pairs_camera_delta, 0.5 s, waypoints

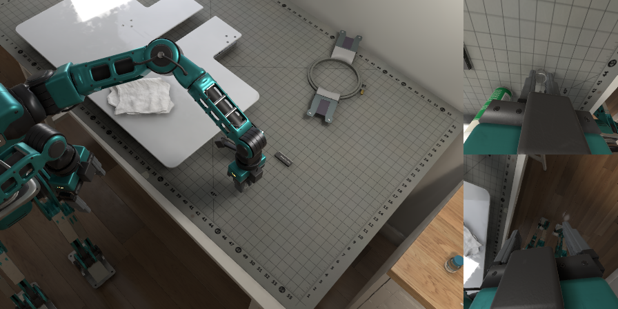R -327 81 1112, 17 50 85, -22 86 -46, 86. L 33 82 1353, -7 53 84, -73 55 -41, 23. Camera 1214, 7 -54 -84

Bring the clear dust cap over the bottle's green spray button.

R: position x=+23 y=-2 z=+9 rotation rx=-1.3 ry=+1.2 rz=-14.4 grip=-41 | L: position x=-41 y=-20 z=-57 rotation rx=-7.2 ry=-4.1 rz=+4.1 grip=-4
